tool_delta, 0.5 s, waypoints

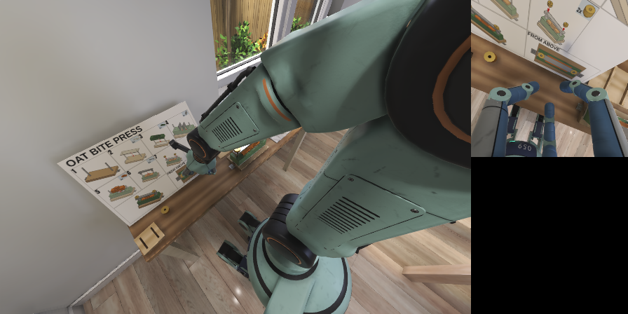R -137 487 308, -31 91 27, 74 6 67, 39, tips 0 -28 147, 24 14 146, -24 14 147. Base. Camera 628, 0 81 59, 100 0 0

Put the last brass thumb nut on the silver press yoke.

R498429513510491423501t500500500i501499500m500500500 B500500500
